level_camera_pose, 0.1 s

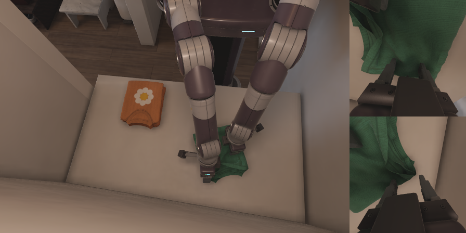R 41 871 81, 0 97 -25, -1 -25 -97, 61. L 149 891 191, 0 100 -1, -17 1 99, 62. Base. Camera 916, -9 94 34, 100 9 0
R510718270500597475499475403061 L537723298500600499483501599062 B500500500

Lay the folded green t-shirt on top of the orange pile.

L537723300
